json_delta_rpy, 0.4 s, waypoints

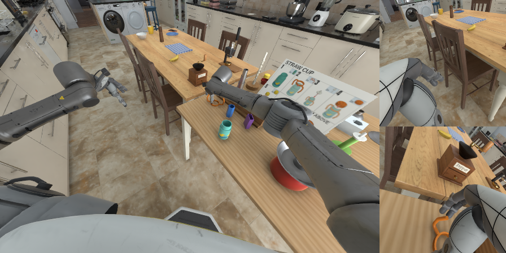R 836 33 822, 0 -1 -100, 95 32 0, 72, tips 11 7 134, 26 95 135, 7 95 135, -11 43 71. L 581 451 949, 24 -35 -91, -82 -57 0, 104, tips 9 10 133, 26 -112 135, 7 -113 135, -11 -44 71. Base. Head 12 50. Camera 131 19 1342, 63 13 -77, 21 -98 0

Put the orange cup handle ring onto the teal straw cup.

{"right": {"position": {"x": 17.5, "y": -40.6, "z": 3.1}, "rotation": {"roll": 0.0, "pitch": 0.2, "yaw": 7.3}, "thumb": {"thumb_x": 0.3, "thumb_y": -0.3, "thumb_z": 0.0}, "index": {"index_x": 0.0, "index_y": 0.2, "index_z": 0.0}, "middle": {"middle_x": -0.3, "middle_y": -0.1, "middle_z": 0.0}, "ring": {"ring_x": 0.0, "ring_y": 0.1, "ring_z": 0.0}}, "left": {"position": {"x": 0.0, "y": -0.3, "z": 0.3}, "thumb": {"thumb_x": 0.0, "thumb_y": -0.2, "thumb_z": 0.1}, "middle": {"middle_x": 0.0, "middle_y": 0.1, "middle_z": 0.0}, "ring": {"ring_x": 0.0, "ring_y": 0.0, "ring_z": -0.1}}, "base": {"forward": 0.2, "left": 0.2, "turn_left": 0.0}}
